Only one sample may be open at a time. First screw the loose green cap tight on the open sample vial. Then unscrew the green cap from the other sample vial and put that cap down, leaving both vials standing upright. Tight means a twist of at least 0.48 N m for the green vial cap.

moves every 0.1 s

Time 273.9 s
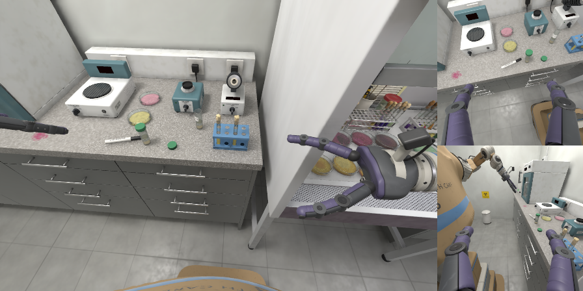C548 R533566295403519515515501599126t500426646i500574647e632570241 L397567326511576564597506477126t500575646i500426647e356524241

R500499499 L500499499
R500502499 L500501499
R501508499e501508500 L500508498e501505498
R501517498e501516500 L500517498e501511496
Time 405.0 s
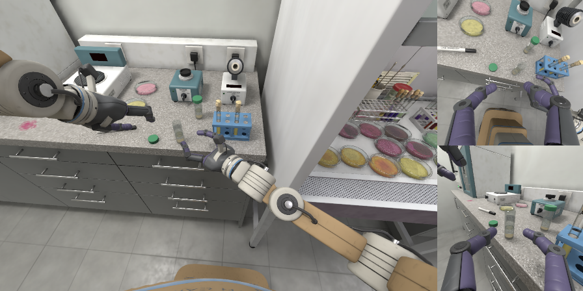C548 R479602346430512570571499571046t500468646i500531647e575601264 L451578338520576562596472503047t500532646i500469646e389503291

L531526528521528520500
L523520520516520516500
L514512512511512510500
L507505505506506505500
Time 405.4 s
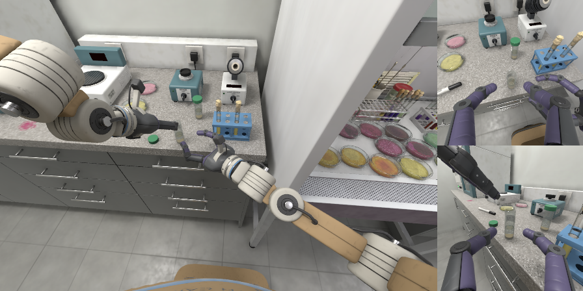C549 R479602346430512570571500571046t500468646i500531647e575601264 L461587348524566572595498470047t500532646i500469646e397512301

hold
hold
L501499499
hold
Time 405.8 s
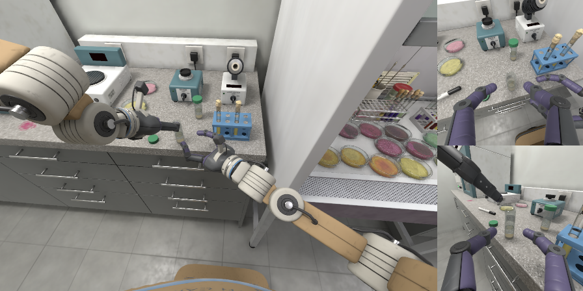C548 R479602346430512570571499571046t500468646i500531647e575601264 L461587348524565572595500468047t500532646i500469646e397514301

L502501500t500498500i500502500
L503504503t500495499i500507499
L505509508t500498500i500502500
L507515513501501500500t500495499i500507499e501516506
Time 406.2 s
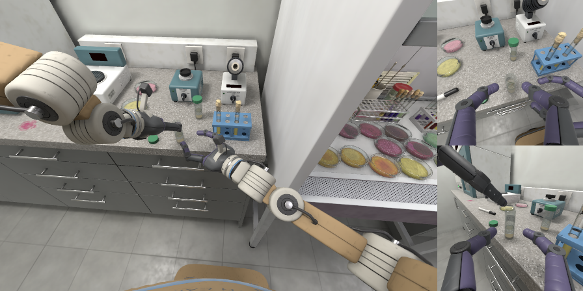C548 R479602346430512570571499571046t500468646i500531647e575601264 L463591351524565572595500468040t500529646i500472646e398516302

L507517515t500500501i500499501
L506515513
L505513510
L504510508t500501500
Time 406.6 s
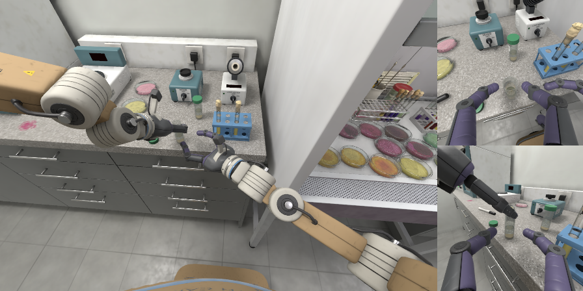C549 R479602346430512570571500571046t500468646i500531647e575601264 L465598357525564573595500468040t500529646i500472647e399523305

L503506505
hold
hold
L501498499
Lt500494500i500506500
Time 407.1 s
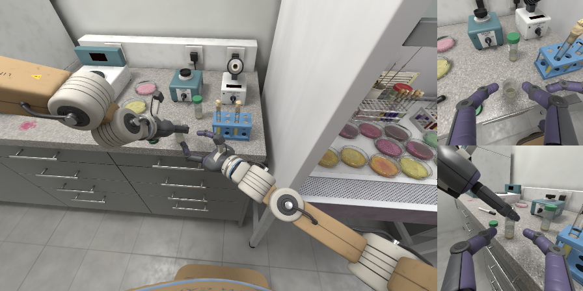C549 R479602346430511570571500571046t500468646i500531647e575601264 L465599358525564573595500467041t500529646i500472647e399525305

hold
Lt500494500
Lt500494500i500506500
Lt500494500i500506500
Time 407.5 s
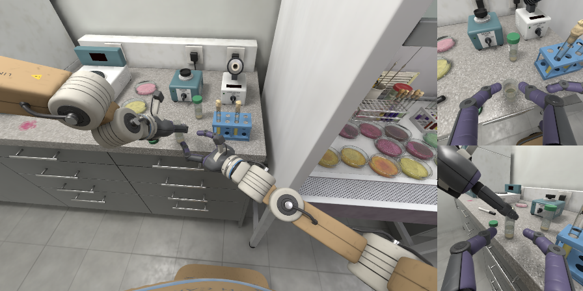C549 R479602346430512570571500571046t500468646i500531647e575601264 L465599358525564573595500467027t500522646i500478647e399525305

Lt500494500i500506500
Lt500497498i500505498
Lt500494497i500511496
Lt500490495i500516493
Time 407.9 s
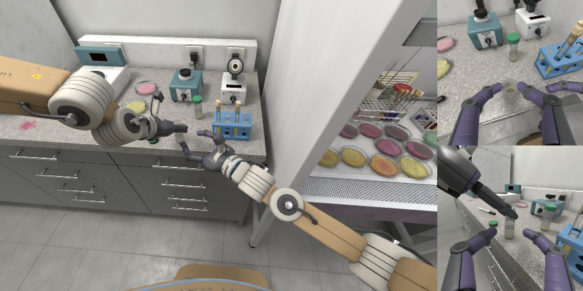C549 R479602346430512570571500571046t500468646i500531647e575601264 L465599358525564573595500467024t500520646i500480647e399525305

Lt500490496i500515494
Lt500489497
hold
hold
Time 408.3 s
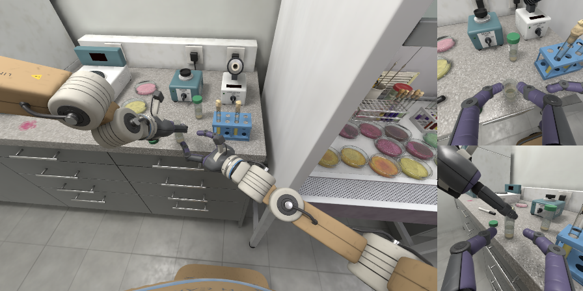C549 R479602346430512570571499571046t500468646i500531647e575601264 L465599358525564573595500467022t500520646i500481646e399525305

hold
hold
hold
hold
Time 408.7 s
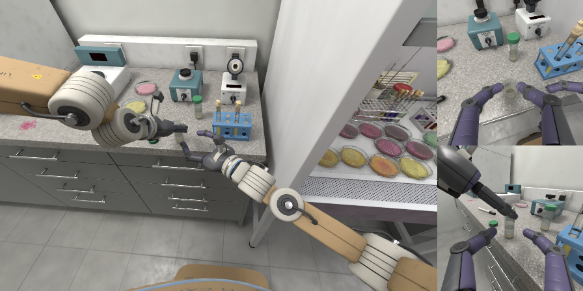C549 R479602346430512570571500571046t500468646i500531647e575601264 L465599358525564573595500467022t500519646i500480646e399525305

L502498499
hold
hold
hold
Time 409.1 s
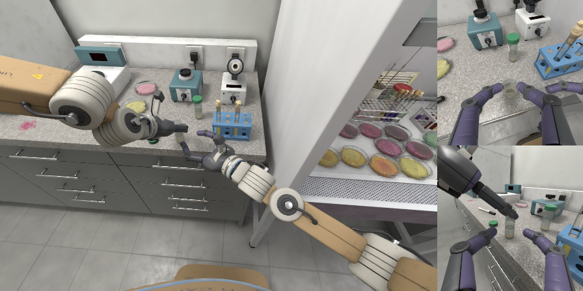C549 R479602346430512570571500571046t500468646i500531647e575601264 L466599358525564573595500467022t500519646i500480646e399525305

L501492499
L499486499500499500500
L490481501500497500500
L478481504500494500500
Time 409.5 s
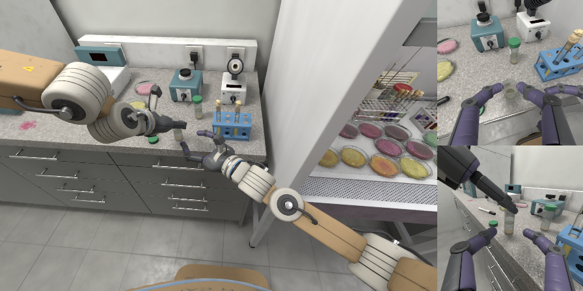C549 R479602346430511570571500571046t500468646i500531647e575601264 L464595359524564573595500469022t500519646i500480646e398522304

L465488507500490500500
L454495510500487500500
L450500511500486500500
L451500511500486500500e481503488
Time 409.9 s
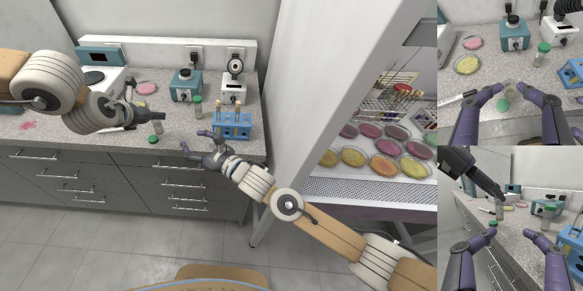C549 R479602346430512570571500571046t500468646i500531647e575601264 L446592363512564576599499485022t500519646i500480646e389521299

L460501509500488500500e488502492
L469503507500490501500e493502495
L483507503
L493510501
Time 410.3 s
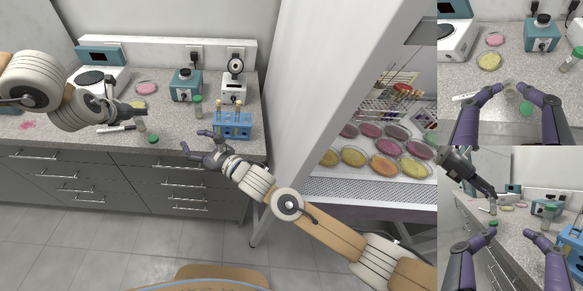C549 R479602346430512570571500571046t500468646i500531647e575601264 L432594367501564577600500499022t500519646i500480646e385522296

L499511499501499500500
L500510499
L501505498
L501501498t500492497i500511497
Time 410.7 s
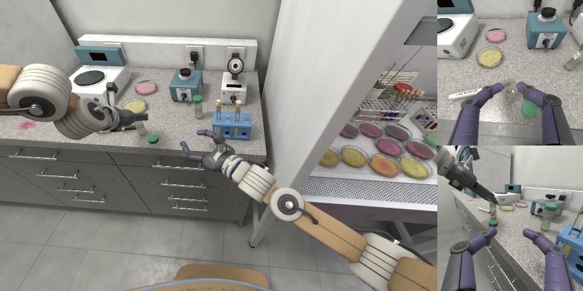C549 R479602346430512570571499571046t500468646i500531647e575601264 L431599367500564577600500500022t500519646i500480646e385525296

Lt500497499i500504499
Lt500501500i500499500
Lt500503500i500497500
Lt500505500i500495500
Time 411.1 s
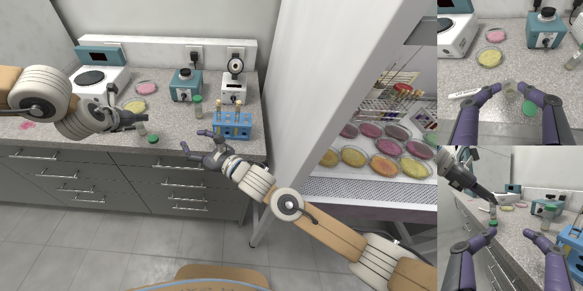C549 R479602346430512570571499571046t500468646i500531647e575601264 L431599367501564577600500500026t500521646i500478647e385525296

Lt500513500i500488500
Lt500510500i500491500
L501498499
Li500499500
